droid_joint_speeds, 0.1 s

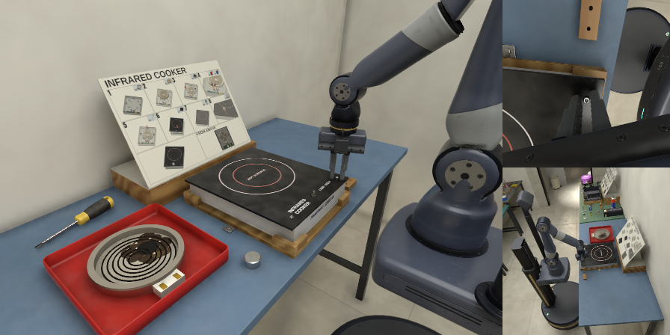R joints -2 11 121 0 49 -111, 327 11 79, -1 0 -100, -92 -40 1, 15. Torso joints 461. Base. Camera 41 719 466, 57 -69 -45, -77 -63 0

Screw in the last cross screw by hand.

[-0.05, -0.01, 0.00, -0.08, 0.00, -2.16, 0.87, 0.000, 0.000, 0.000, 0.00]
